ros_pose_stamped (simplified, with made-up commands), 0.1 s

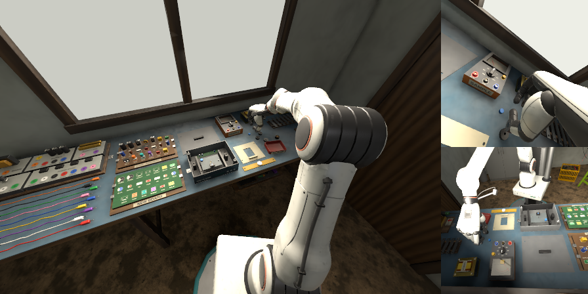R 744 20 51, 6 2 -100, 93 36 6, 6, tips 24 47 154, 25 87 157, 9 62 105, -14 57 94, -30 55 84. Base. Head 4 45. Camera 23 162 606, 70 5 -71, 8 -100 0
pose: {position: {x: 0.7441, y: 0.0196, z: 0.0513}, orientation: {x: 0.564, y: 0.825, z: 0.026, w: 0.018}}
gripper: {position: 0.0060}
thumb: {thumb_x: 0.0243, thumb_y: 0.0470, thumb_z: 0.1544}
index: {index_x: 0.0249, index_y: 0.0869, index_z: 0.1570}
middle: {middle_x: 0.0087, middle_y: 0.0617, middle_z: 0.1048}
ring: {ring_x: -0.0143, ring_y: 0.0573, ring_z: 0.0943}
little: {little_x: -0.0302, little_y: 0.0554, little_z: 0.0843}
base: {forward: 0.0000, left: 0.0000, turn_left: 0.000}
head: {pan: 0.076, tilt: 0.794}

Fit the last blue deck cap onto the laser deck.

pose: {position: {x: 0.7474, y: 0.0167, z: 0.0373}, orientation: {x: 0.567, y: 0.823, z: 0.025, w: 0.024}}
gripper: {position: 0.0058}
thumb: {thumb_x: 0.0235, thumb_y: 0.0467, thumb_z: 0.1544}
index: {index_x: 0.0248, index_y: 0.0862, index_z: 0.1567}
middle: {middle_x: 0.0086, middle_y: 0.0621, middle_z: 0.1053}
ring: {ring_x: -0.0143, ring_y: 0.0573, ring_z: 0.0942}
little: {little_x: -0.0296, little_y: 0.0555, little_z: 0.0839}
base: {forward: -0.0001, left: 0.0000, turn_left: 0.000}
head: {pan: 0.077, tilt: 0.794}
